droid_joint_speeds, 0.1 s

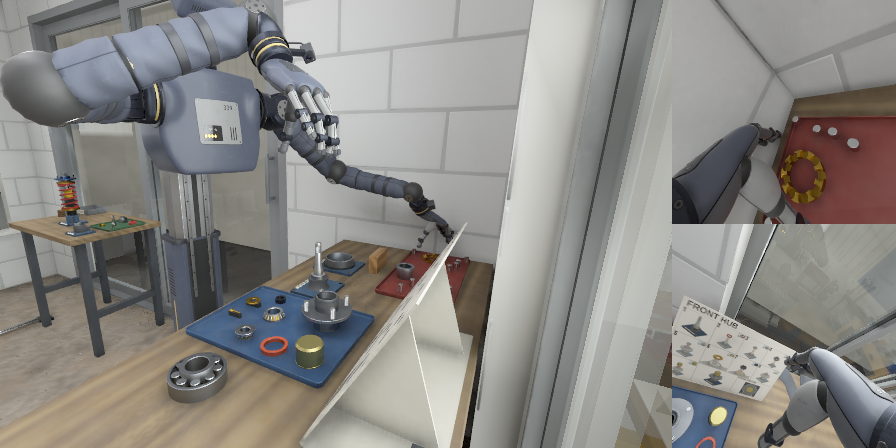R joints 82 31 -63 106 -126 99 -118, 568 -100 418, 0 0 -100, 100 0 0, 96, tips 15 -12 123, 21 106 124, 4 106 125, -13 107 122, -28 104 102. L joints 6 52 -4 73 22 -58 56, 477 635 66, 0 0 -100, -55 -83 1, 96, tips 15 19 119, 21 -112 122, 4 -114 121, -13 -114 117, -28 -110 99. Torso joints 819. Base. Camera 965 -471 426, -64 72 -24, 74 67 2

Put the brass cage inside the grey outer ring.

[0.00, -0.01, 0.00, -0.02, 0.00, 0.00, -0.01, 0.00, 0.000, 0.000, 0.000, 0.000, 0.000, 0.000, 0.000, 0.000, 0.000, 0.000, 0.000, 0.000, 0.000, 0.000, 0.000, 0.02, -0.02, 0.00, -0.04, 0.00, 0.01, 0.01, 0.00, 0.000, 0.000, 0.000, 0.000, 0.000, 0.000, 0.000, 0.000, 0.000, 0.000, 0.000, 0.000, 0.000, 0.000, 0.000, 0.000, 0.000, 0.000, 0.00]
